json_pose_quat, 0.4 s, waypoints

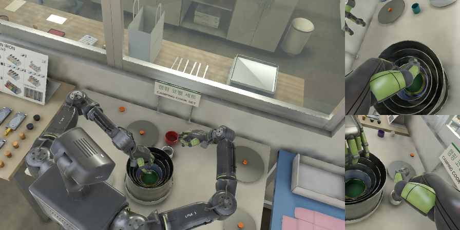R 522 -168 252, -25 7 -97, 25 97 1, 3, tips 53 88 73, 21 83 125, 4 128 120, -13 80 122, -35 119 90. L 326 -23 211, -22 4 -98, -81 55 20, 9, tips 66 -74 90, 19 -96 126, 4 -101 125, -12 -76 119, -35 -114 95. Base. Camera -200 -408 1441, 56 27 -78, 55 -83 9
{"right": {"position": [0.522, -0.168, 0.252], "rotation": [0.130, -0.127, -0.983, -0.020], "gripper": 0.003, "thumb": [0.053, 0.088, 0.073], "index": [0.021, 0.083, 0.125], "middle": [0.004, 0.128, 0.120], "ring": [-0.013, 0.080, 0.122], "little": [-0.035, 0.119, 0.090]}, "left": {"position": [0.326, -0.023, 0.211], "rotation": [0.087, 0.470, -0.876, -0.070], "gripper": 0.009, "thumb": [0.066, -0.074, 0.090], "index": [0.019, -0.096, 0.126], "middle": [0.004, -0.101, 0.125], "ring": [-0.012, -0.076, 0.119], "little": [-0.035, -0.114, 0.095]}, "base": [0.000, 0.000, 0.000]}

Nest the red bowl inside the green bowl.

{"right": {"position": [0.522, -0.167, 0.252], "rotation": [0.129, -0.129, -0.983, -0.017], "thumb": [0.053, 0.089, 0.073], "index": [0.021, 0.083, 0.126]}, "left": {"position": [0.326, -0.024, 0.211], "rotation": [0.083, 0.467, -0.878, -0.069], "gripper": 0.071, "thumb": [0.018, 0.013, 0.123], "index": [0.015, -0.106, 0.124], "middle": [0.006, -0.044, 0.079], "ring": [-0.010, -0.040, 0.067], "little": [-0.021, -0.038, 0.061]}}
